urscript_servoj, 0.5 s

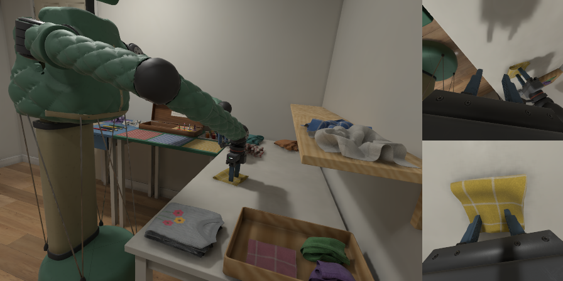R joints 81 13 -110 85 -98 67 -92, 754 113 795, 0 0 -100, 20 98 0, 51. L joints 24 70 -41 119 -95 58 89, 626 348 890, 18 -50 -84, 78 -45 44, 44. Torso joints 755. Base. Camera 931 -849 1213, -29 92 -25, 94 32 8
servoj([1.4110, 0.2207, -1.9227, 1.4876, -1.7128, 1.1702, -1.6118]) # right
rq_move(138) # right
servoj([0.4159, 1.2288, -0.7173, 2.0692, -1.6637, 1.0040, 1.5573]) # left
rq_move(153) # left
set_torso([0.755])
set_base([0.000, 0.000, 0.0000])

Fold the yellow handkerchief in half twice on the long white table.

servoj([1.3995, 0.2462, -1.9141, 1.5315, -1.7411, 1.1691, -1.3171]) # right
set_base([0.000, 0.000, 0.0001])
